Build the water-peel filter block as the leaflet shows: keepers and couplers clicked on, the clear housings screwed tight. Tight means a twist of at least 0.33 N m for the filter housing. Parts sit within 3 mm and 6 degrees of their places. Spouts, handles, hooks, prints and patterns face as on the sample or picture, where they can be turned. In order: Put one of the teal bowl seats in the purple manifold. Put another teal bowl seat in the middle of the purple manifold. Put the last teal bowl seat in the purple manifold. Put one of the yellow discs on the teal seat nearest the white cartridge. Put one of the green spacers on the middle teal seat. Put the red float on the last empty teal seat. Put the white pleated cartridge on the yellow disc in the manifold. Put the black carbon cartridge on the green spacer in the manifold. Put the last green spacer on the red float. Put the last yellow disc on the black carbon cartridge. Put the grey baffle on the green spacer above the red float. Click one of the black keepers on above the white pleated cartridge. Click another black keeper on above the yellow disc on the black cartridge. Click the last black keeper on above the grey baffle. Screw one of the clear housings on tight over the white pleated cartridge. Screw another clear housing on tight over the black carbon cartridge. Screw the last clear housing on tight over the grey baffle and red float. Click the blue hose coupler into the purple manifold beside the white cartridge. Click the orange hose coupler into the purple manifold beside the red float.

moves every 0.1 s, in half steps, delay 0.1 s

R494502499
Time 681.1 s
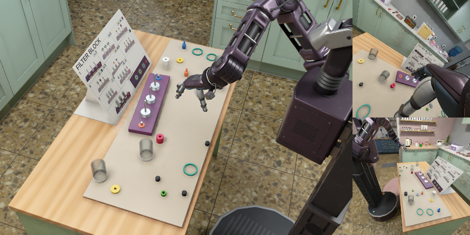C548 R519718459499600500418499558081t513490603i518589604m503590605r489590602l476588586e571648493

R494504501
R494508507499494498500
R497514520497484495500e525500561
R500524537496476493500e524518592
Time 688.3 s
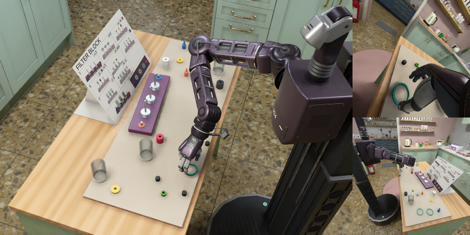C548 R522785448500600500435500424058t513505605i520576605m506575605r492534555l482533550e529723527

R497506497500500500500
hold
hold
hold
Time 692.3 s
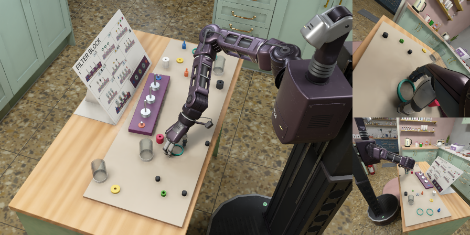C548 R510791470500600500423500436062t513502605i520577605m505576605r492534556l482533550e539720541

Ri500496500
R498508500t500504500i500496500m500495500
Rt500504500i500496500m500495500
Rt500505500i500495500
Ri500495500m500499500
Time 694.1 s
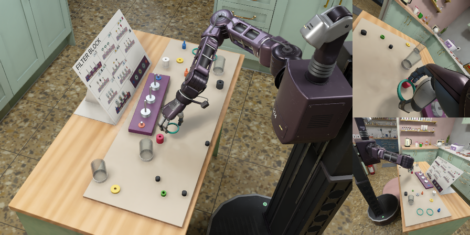C548 R505776488500600500413500450050t513508605i520569606m505572605r492535553l482533548e550710552

R468466601500530500500i500497500
R466466601500530500500
R466466601502528500500
R468468603502530499500
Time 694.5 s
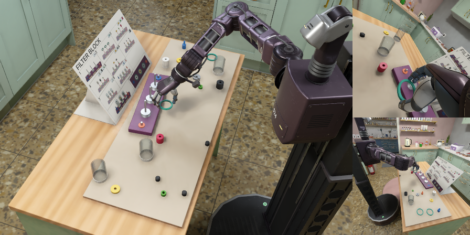C548 R498768510500600499404500471050t513508605i520568606m505572605r492535553l482533548e563706559

R468474603500530498500
R468486601500530500500
R467498597502528500500
R472506584502524500500
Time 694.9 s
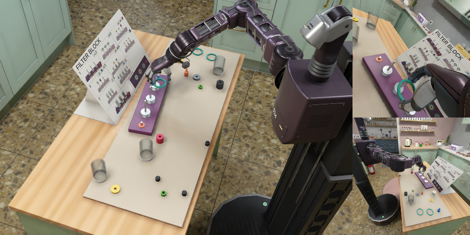C548 R492762533500600499400500492050t513508605i520568606m505572605r492535553l482533548e570705562

R478510567502520500500
R484512542502514500500
R489512522502508500500
R494510507
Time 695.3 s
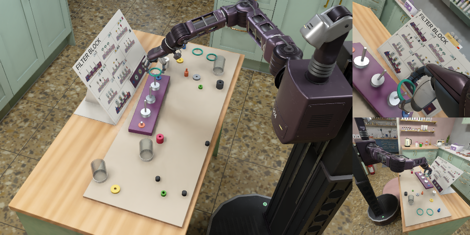C548 R487763548500600500400500507050t513508605i520568606m505572605r492535553l482533548e570705562

R498506500
hold
hold
hold
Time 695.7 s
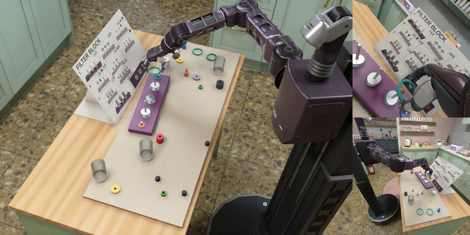C548 R487764550499600500400499509050t513508605i520568606m505572605r492535553l482533548e570705562

hold
hold
R500504492
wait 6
R501510494499502498500
R501518494
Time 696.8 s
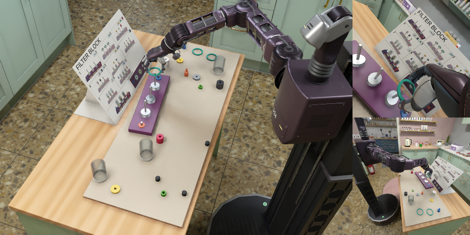C548 R487764550499600500400499509050t513508605i520568606m505572605r492535553l482533548e570705562

R501524494
R499528496
R499538496
R497548495
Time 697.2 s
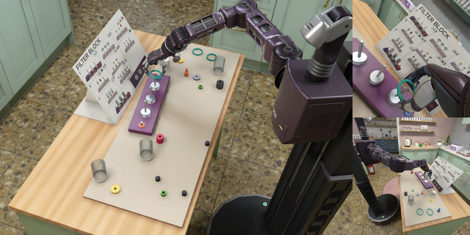C548 R488768549500600500400500510050t513508605i520568606m505572605r492535553l482533548e570706562

R497552495
R499550496
R501542496
R499534494
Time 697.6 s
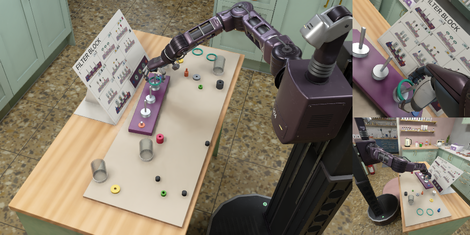C548 R487778550500600500400500510050t513508605i520568606m505572605r492535553l482533548e567708561

R499528494
R499524496
R499522496
R499516496
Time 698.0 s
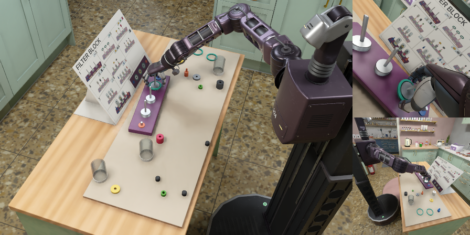C548 R488784549500600500400500510050t513508605i520568606m505572605r492535553l482533548e565709560

R499510496
hold
hold
hold
hold
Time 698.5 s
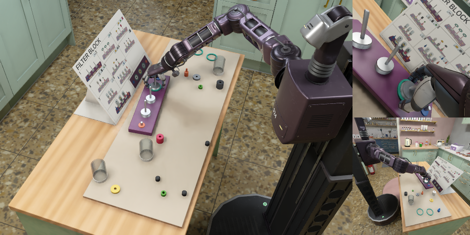C548 R487785549500600500400500510050t513508605i520568606m505572605r492535553l482533548e565710560

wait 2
Rt500501500i500499500
R499500496t500501500i500499500
R501486496t500498500i500502500m500502500
R501468496t500495500i500504500m500505500
R500452498t500494500i500508500m500504500r500500501
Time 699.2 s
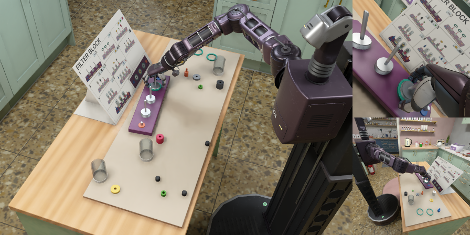C548 R488784550500600500400500510051t513507605i520569606m505572605r492535553l482533548e566709560

R503446503500502500500t500496500l500500501
R513458513500506500500r500500502
R524478530500510498500i500501500
R538496550500514498500l501500501
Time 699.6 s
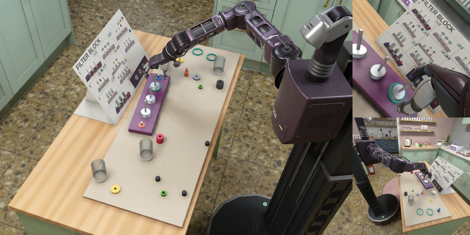C548 R489773552500600500401500512062t513502605i520577606m505576605r492534554l482533549e571707562

R548508567500520500500r500499501
R558516577500524500500
R563518582499526498500
R563516584499526498500
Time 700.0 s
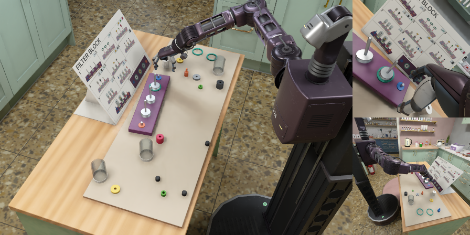C548 R499774566500600500403500526062t513502605i520577606m505576605r492534555l482533550e581705564

R563516584500526498500
R565518585500526498500
R564518580500526500500
R564518580500526500500
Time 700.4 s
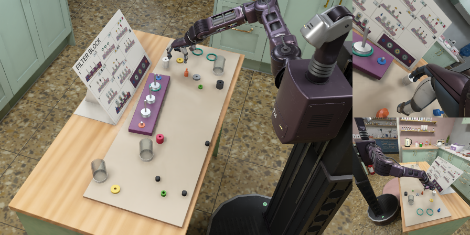C548 R513776586501600499410501544062t513502605i520577606m505576605r492534556l482533550e591703565

R564518578500526498500
R563520576500526498500
R558520569498524500500
R547524554498520500500
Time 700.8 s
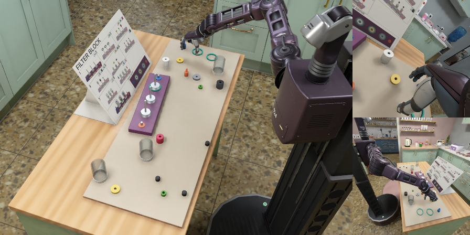C548 R527780606500600499421501561062t513502605i520577606m505576605r492534556l482533550e596701565

R537526537500514498500
R523522516500510498500
R513512499
R503504486
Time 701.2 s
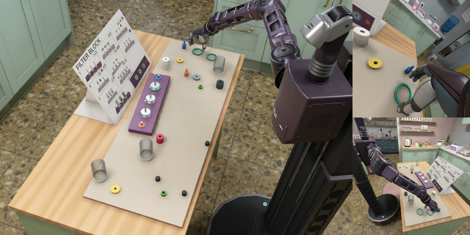C548 R536785619500600498428502570062t513502605i520577606m505576605r492534556l482533550e593702565

hold
hold
hold
hold
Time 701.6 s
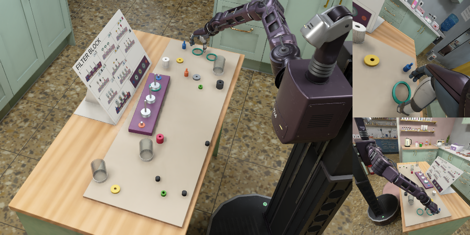C548 R537786620500600498429502570062t513502605i520577606m505576605r492534556l482533550e592703565

hold
hold
R498490475
R498488475502502499500
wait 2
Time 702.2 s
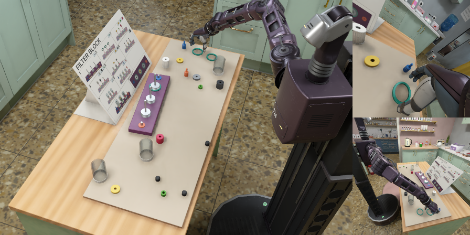C548 R536786620500600498429501570062t513502605i520577606m505576605r492534556l482533550e593702565

hold
R496504474500500500500
R494514472
R496518474
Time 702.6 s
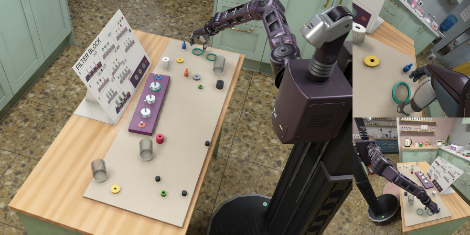C548 R536786619500600498429501570062t513502605i520577606m505576605r492534556l482533550e593702565

R498516475
R498510475500500500500
R498504473
hold
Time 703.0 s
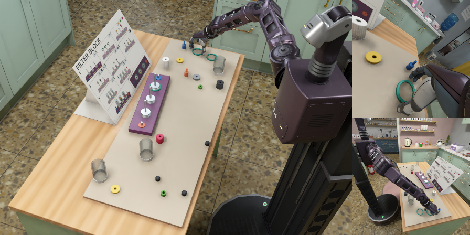C548 R536791620500600498429501570062t513502605i520577606m505576605r492534556l482533550e589704565

hold
hold
Rt500505500i500497500m500495501
hold
Rt500505500i500497500
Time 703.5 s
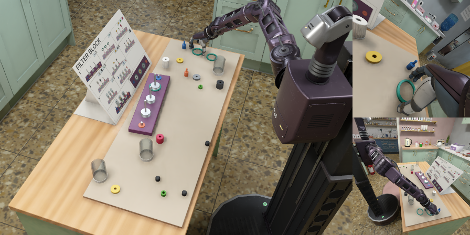C548 R536791620499600498429501570061t513503605i520576606m505576605r492534556l482533550e589704565

Rt500505500i500497500m500495500
R499494471i500496500
Rt500504500m501500500
Rt500504500i500496500
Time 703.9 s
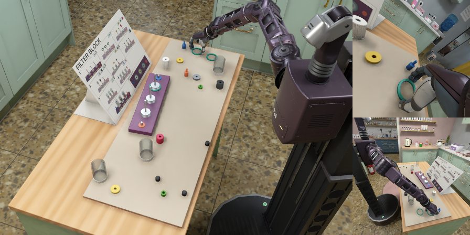C548 R536791620499600498429500570052t513509605i520572606m505574605r492534556l482533550e589704565

Rt500499500i499500500
Rt500501500m500498500r500500499l500500499
Rr500500498
R497490469t500502500l500500498
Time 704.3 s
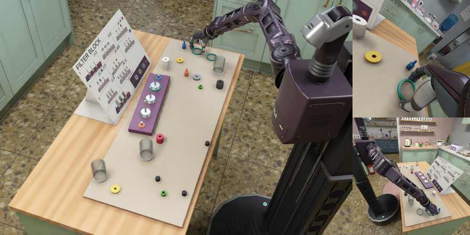C548 R536791620499600498429501570051t513509605i520571606m505575605r492534555l482533550e589704565

R496482466
R490472457500498498500r500501499
R481466442500496498500t500502500i500499500
R472466428500494498500
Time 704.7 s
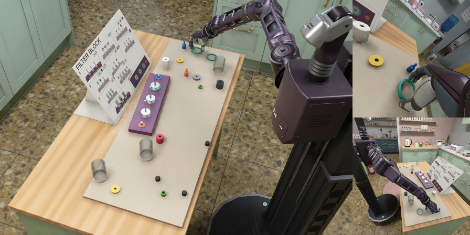C548 R535788617500600498428501570050t513510605i519572606m505573605r492534553l482533548e591703565

R458470414500492498500
R450472404502488499500i500498500
R447472402500486498500
R445472401500486498500
